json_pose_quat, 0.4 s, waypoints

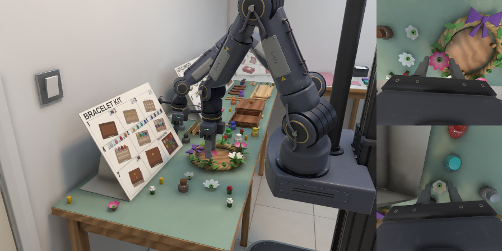R 583 -86 23, 13 5 -99, 35 -94 0, 41. L 362 122 76, 0 0 -100, 0 -100 0, 49. Base. Camera 111 1046 549, 32 -88 -36, -94 -34 -1
{"right": {"position": [0.583, -0.086, 0.023], "rotation": [0.014, -0.982, -0.176, -0.069], "gripper": 0.041}, "left": {"position": [0.362, 0.122, 0.076], "rotation": [0.000, 1.000, 0.001, 0.000], "gripper": 0.049}, "base": [0.000, 0.000, 0.000]}

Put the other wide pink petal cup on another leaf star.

{"right": {"position": [0.583, -0.086, 0.024], "gripper": 0.037}, "left": {"position": [0.362, 0.122, 0.060], "gripper": 0.047}}
